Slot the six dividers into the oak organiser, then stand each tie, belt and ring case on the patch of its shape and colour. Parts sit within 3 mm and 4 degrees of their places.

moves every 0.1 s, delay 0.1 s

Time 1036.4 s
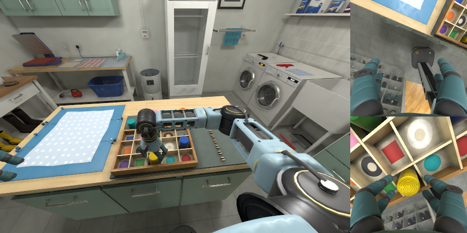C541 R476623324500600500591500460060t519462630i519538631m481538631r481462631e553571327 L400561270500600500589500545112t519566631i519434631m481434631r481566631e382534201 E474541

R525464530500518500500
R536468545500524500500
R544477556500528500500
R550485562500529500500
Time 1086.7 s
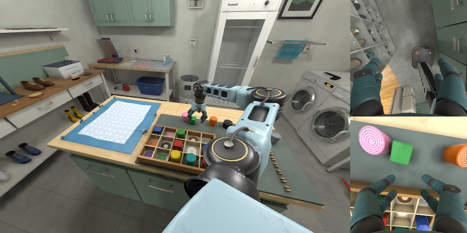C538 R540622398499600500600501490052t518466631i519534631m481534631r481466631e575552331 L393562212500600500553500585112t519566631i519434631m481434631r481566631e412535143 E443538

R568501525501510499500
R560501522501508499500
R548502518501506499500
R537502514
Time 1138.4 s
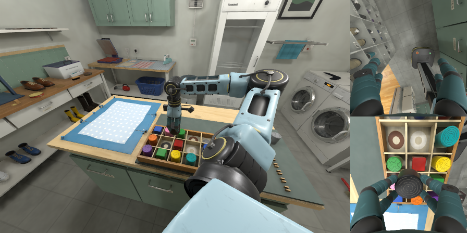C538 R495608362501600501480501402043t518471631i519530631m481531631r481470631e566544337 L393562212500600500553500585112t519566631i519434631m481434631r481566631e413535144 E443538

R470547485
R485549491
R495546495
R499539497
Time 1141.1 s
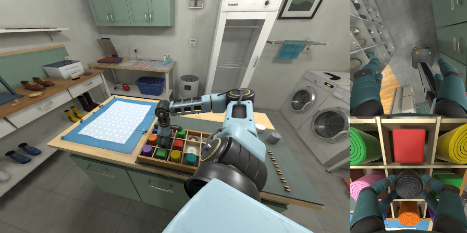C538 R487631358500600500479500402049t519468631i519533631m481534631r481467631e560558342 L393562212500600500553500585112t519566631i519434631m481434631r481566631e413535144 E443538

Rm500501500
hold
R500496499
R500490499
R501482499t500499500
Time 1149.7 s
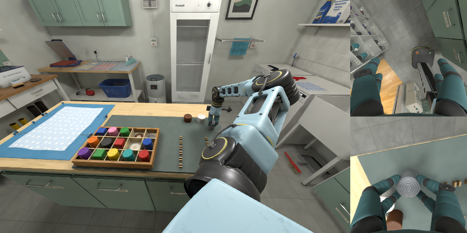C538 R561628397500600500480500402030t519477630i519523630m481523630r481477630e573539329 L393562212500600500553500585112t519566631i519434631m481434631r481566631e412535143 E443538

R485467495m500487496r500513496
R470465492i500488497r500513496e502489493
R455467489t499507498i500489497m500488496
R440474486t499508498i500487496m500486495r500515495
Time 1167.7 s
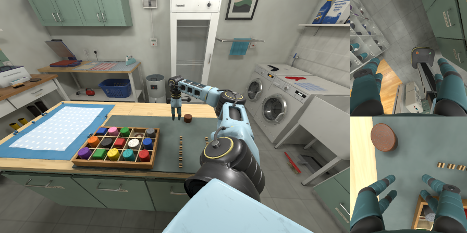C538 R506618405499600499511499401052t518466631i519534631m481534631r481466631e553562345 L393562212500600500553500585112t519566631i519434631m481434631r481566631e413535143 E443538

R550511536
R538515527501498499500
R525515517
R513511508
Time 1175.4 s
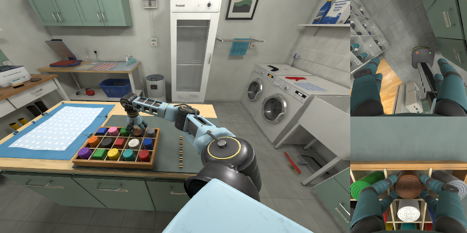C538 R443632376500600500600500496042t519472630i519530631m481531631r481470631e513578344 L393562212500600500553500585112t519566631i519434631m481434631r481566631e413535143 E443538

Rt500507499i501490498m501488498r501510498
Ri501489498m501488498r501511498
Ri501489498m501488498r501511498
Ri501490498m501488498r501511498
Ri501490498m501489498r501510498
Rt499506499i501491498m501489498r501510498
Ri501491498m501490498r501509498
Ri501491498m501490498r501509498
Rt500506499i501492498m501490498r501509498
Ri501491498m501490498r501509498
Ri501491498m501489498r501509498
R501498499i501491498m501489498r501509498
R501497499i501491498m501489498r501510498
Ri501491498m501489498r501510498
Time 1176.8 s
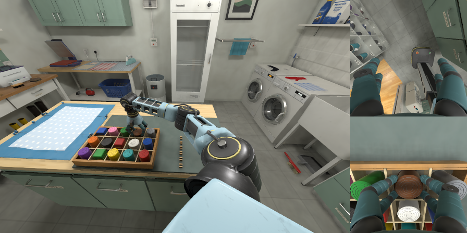C538 R443631376500600500600500496042t519471631i519530630m481531630r481470630e513578344 L393562212500600500553500585112t519566631i519434631m481434631r481566631e413535143 E443538

R500499499i501491499m501489498r501510498
Ri501491499m501489498r501510498
Ri501491499m501489498r501510498
R501500500i501491498m501489498r501509498
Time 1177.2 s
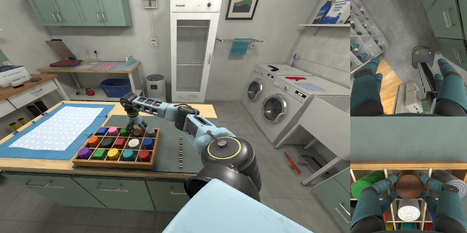C538 R443631376500600500600500496042t519471631i519530631m481531630r481470631e513578344 L393562212500600500553500585112t519566631i519434631m481434631r481566631e413535143 E443538

Ri501491498m501489498r501509498
Ri502491498m501490498r501509498
R501499499i502492498m501490498r501509498
Ri502492498m502490498r502509498
Ri502491498m502490498r502509498
Ri502491498m502489498r502509498
Ri502491498m502489498r502510498
Ri502491498m502489498r502510498
Ri502491498m502489498r502510498
Ri502491498m502489498r502510498
Ri502491498m502489498r502510498
Ri502491498m502489498r502510498
Ri502491499m502489498r502510498
Ri502491499m502489498r502510498
Rt500505499i501493499m501492499r501507499
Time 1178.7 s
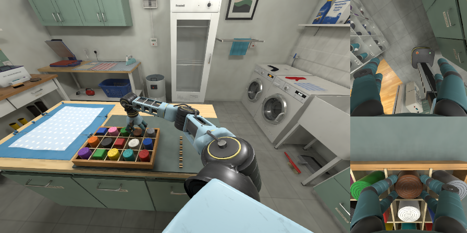C538 R443631377500600500600500496042t519471631i519530631m481531630r481470630e513578344 L393562212500600500553500585112t519566631i519434631m481434631r481566631e413535143 E443538

Rt500502500i500498500m500497500r500502500
Rt500499500i500501500m500501500r500499500
Rt500497500i500503500m500503500r500497500
Rt500496500i500503500m500503500r500497500
hold
Rm500501500
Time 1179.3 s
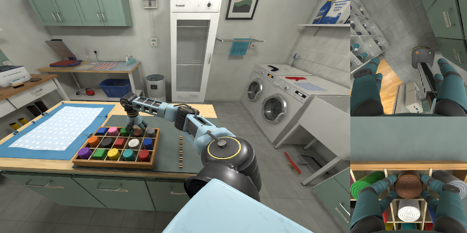C538 R443631377500600500600500496050t519467631i519533631m481534631r481467631e513578344 L393562212500600500553500585112t519566631i519434631m481434631r481566631e413535143 E443538

Rt500498500
R501497499t500499500
R501489499
R501479499
R501465499
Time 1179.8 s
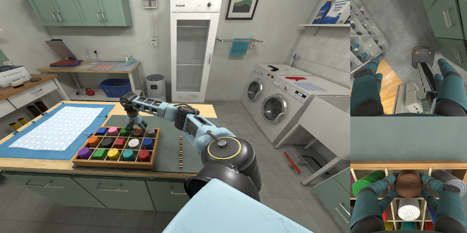C538 R443629376500600500600500496051t519466631i519533631m481534631r481467631e513577345 L393562212500600500553500585112t519566631i519434631m481434631r481566631e413535143 E443538

R501453499i500501500
R505443498r500499500
R512438497t500499500
R529444494
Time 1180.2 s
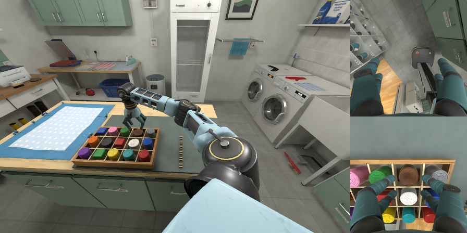C538 R444613376499600500600501496051t519466631i519534631m481534631r481466631e514572346 L393562212500600500553500585112t519566631i519434631m481434631r481566631e413535143 E443538

R545454491
R559470489
R567482487
R569491486
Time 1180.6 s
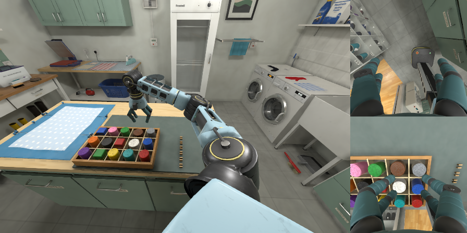C538 R459602374499600501600501496052t519466631i519534631m481534631r481466631e529568349 L393562212500600500553500585112t519566631i519434631m481434631r481566631e413535143 E443538

R567496486
R560499487
R550500489
R534500492
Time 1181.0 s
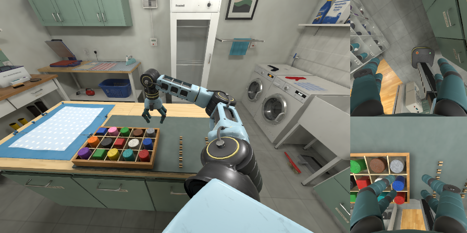C538 R478601370499600501600501496052t519466631i519534631m481534631r481466631e549562346 L393562212500600500553500585112t519566631i519434631m481434631r481566631e413535143 E443538

hold
hold
hold
hold
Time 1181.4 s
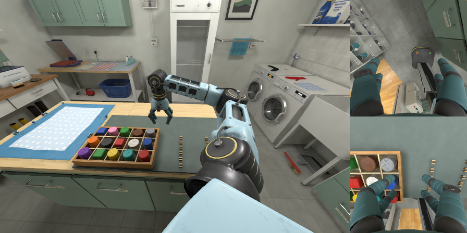C538 R482601369500600500600500497052t519466631i519534631m481534631r481466631e554560345 L393562212500600500553500585112t519566631i519434631m481434631r481566631e413535143 E443538

hold
hold
hold
hold
hold
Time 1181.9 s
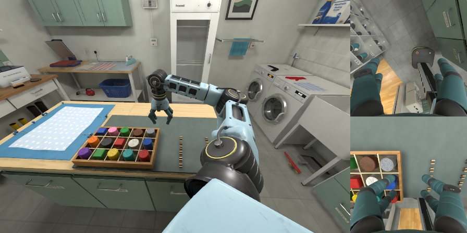C538 R482601369500600500600500496052t519466631i519534631m481534631r481466631e554560345 L393562212500600500553500585112t519566631i519434631m481434631r481566631e413535143 E443538

hold
hold
hold
hold
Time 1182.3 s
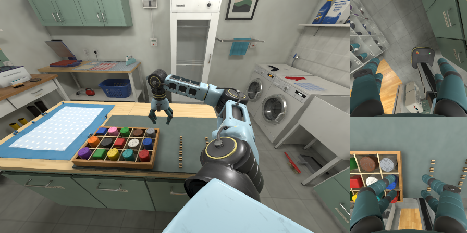C538 R482601369500600500600500496052t519466631i519534631m481534631r481466631e554560345 L393562212500600500553500585112t519566631i519434631m481434631r481566631e413535143 E443538

hold
hold
hold
hold
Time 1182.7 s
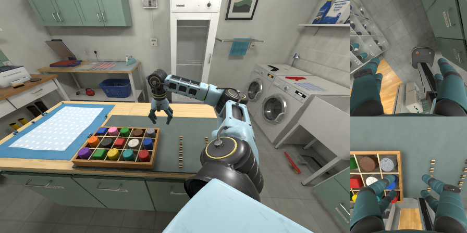C538 R482601369500600500600500496052t519466631i519534631m481534631r481466631e554560345 L393562212500600500553500585112t519566631i519434631m481434631r481566631e413535143 E443538

done
